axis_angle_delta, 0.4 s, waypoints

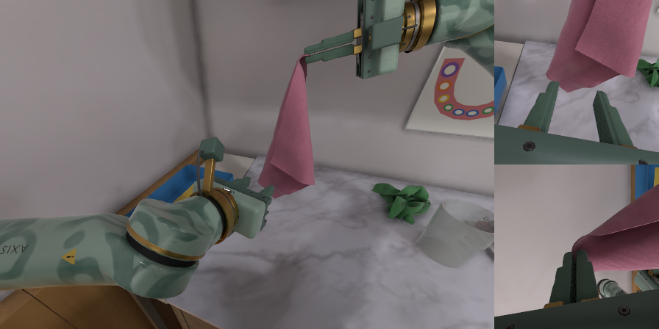R 516 -298 420, 62 75 -26, -16 -20 -97, 3. L 471 -174 198, 54 -77 -33, -82 -57 -1, 42. Base. Head -25 32. Camera 227 -38 424, 77 -36 -53, -42 -91 0

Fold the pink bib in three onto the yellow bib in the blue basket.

right position: -1.1 -0.2 -0.1; rotation: 0.00 0.01 1.00 6.4; gripper: 0.4
left position: -0.5 -0.8 1.2; rotation: 0.21 0.04 -0.98 11.3
base: 0.0 0.0 0.0
